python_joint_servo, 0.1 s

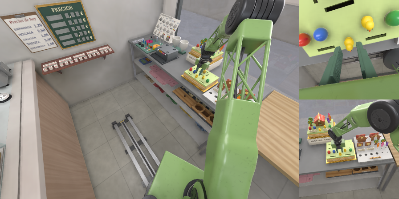R joints -14 51 85 0 44 40, 949 223 91, 0 0 -100, -44 -90 0, 31. Torso joints 664. Camera 6 230 760, 54 29 -79, 47 -88 0
arm.servo_j([-0.246, 0.881, 1.487, -0.001, 0.771, 0.704])
arm.gripper.move(0.031)
torso.move(0.664)

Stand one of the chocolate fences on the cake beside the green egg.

arm.servo_j([-0.234, 0.855, 1.496, -0.001, 0.789, 0.640])
arm.gripper.move(0.019)
